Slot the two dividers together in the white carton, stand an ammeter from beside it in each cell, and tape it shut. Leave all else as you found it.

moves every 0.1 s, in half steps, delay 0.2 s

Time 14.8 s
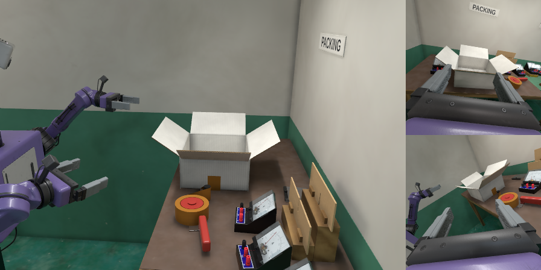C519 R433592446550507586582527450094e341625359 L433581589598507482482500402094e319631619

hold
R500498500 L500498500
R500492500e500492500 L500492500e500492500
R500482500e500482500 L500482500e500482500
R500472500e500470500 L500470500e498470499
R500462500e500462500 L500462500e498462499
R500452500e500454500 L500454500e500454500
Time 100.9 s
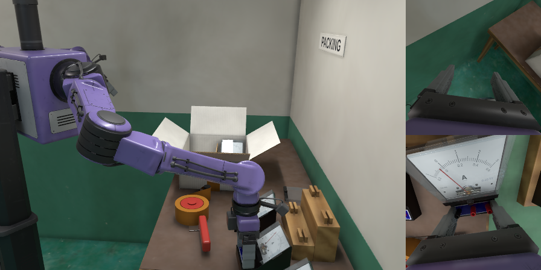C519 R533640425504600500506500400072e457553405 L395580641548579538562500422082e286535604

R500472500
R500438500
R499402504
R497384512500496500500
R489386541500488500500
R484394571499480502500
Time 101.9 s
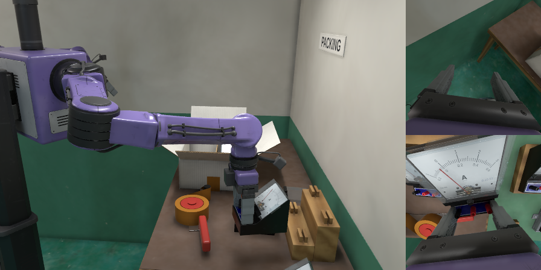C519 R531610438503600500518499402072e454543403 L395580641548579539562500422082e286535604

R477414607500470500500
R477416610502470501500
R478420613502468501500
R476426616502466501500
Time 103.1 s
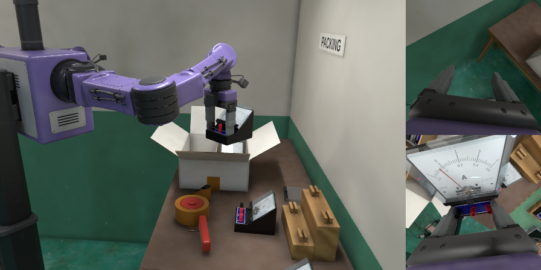C519 R517579502502600501573500431072e486538427 L395580641548579539562500422082e286535604

R472484635501462498500e557498613
R473484634503462499500e548502619
R473486634503462499500
R472484633503464499500
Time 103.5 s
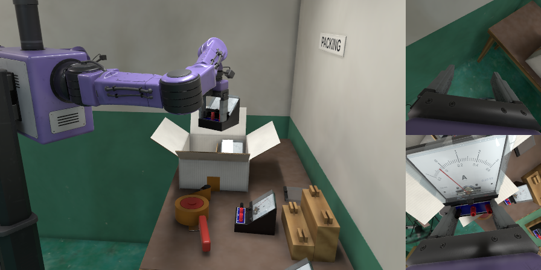C519 R512576526502600501587499450072e496537447 L395580641548579539562500422082e286536604

R472484635503462499500
R472482635503462499500
R472484635503462499500
R473484626504466498500
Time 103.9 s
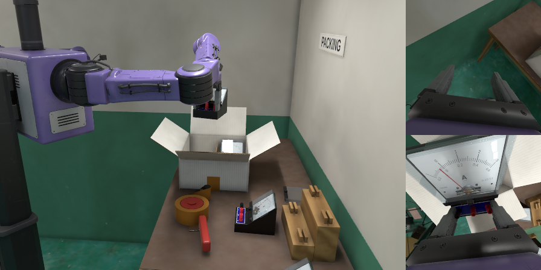C519 R507574550500600502596500472072e500535470 L395580641548579539562500422082e286535604

R483490587502476497500
hold
hold
hold
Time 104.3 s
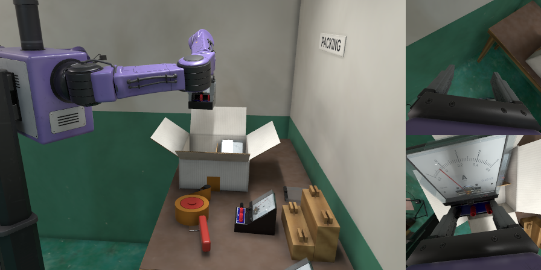C519 R502572570500600502600500491072e498533486 L395580642548579538562500422082e286535604

R502498497502500501500
hold
R501506503
R501542503
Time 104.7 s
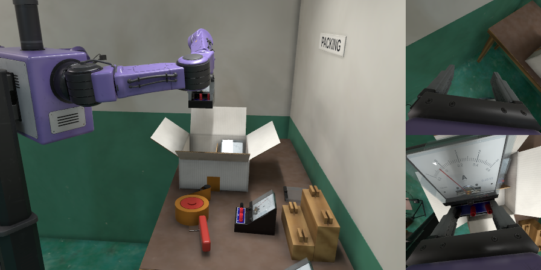C519 R502571570500600503600500492072e498533486 L395580641548579539562500422082e286535604

R500582500
R501610498e504562491 Le500500500
R501620498503500499500
R500622500
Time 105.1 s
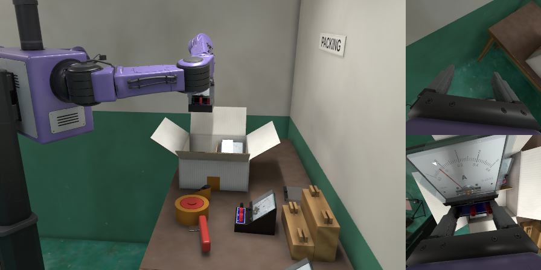C519 R502581570500600503600500492072e499539485 L395580641548579538562500422082e286535604

R499620502
R499618502502500501500
R500618500
R500620500
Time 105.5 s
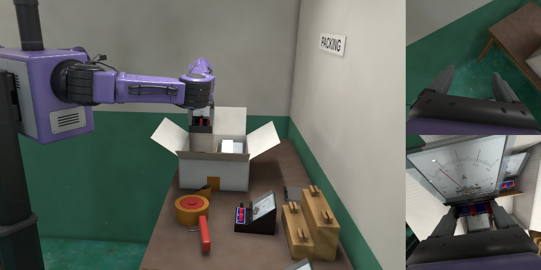C519 R503603570500600503600500491072e498549485 L395580641548579538562500422082e286535604

R500620500
R498612499e485554504
R498598499e484550506
R500576500
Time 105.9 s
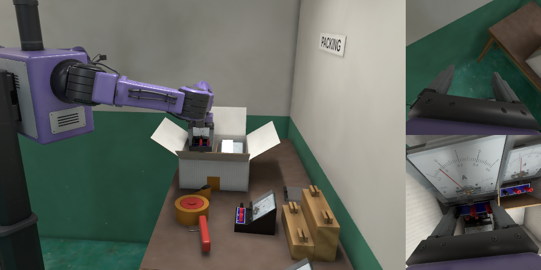C519 R503625570500600503600501491072e496558486 L395580641548579538562500422082e286535604

R500554500501500498510
R500528500501500498509
hold
hold
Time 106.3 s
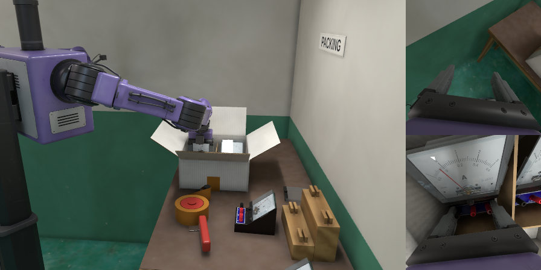C519 R503638570500600504600500491082e494564487 L395580641548579538562500422082e286535604

R500500500
hold
hold
R499462497
R499422497
